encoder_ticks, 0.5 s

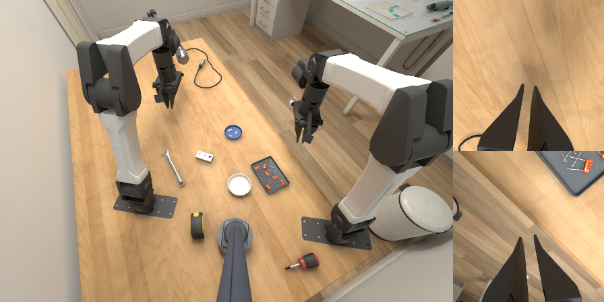R joints 23 14 93 75 92 23, 317 -178 102, -3 -5 -100, -1 100 -5, 15. L joints 1 25 76 79 92 2, 397 297 109, -2 4 -100, -1 100 4, 13. Camera -92 10 631, 53 8 -85, 15 -99 0
2312,2211,3109,2904,3093,2304,15,2062,2338,2915,2951,3095,2072,13

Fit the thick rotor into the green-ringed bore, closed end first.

2553,2206,3130,2878,3099,2505,15,2172,2267,3020,2897,3100,2122,13
